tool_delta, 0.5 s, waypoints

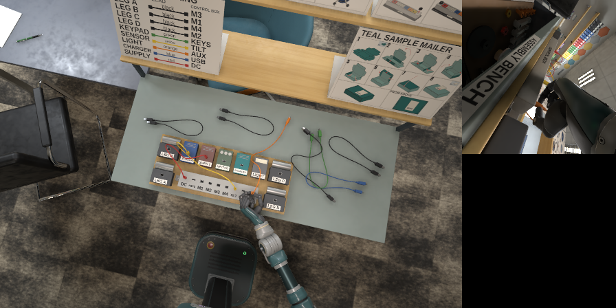R 82 1221 47, 20 14 97, -98 0 21, 1, tips 16 36 106, 18 59 109, 6 46 63, -10 44 56, -22 42 51. Base. Camera 2155, -1 99 16, 100 1 0

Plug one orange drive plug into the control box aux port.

R496500472500506500511t501492501i499508499m500498507r500499504l500499503 B500500500
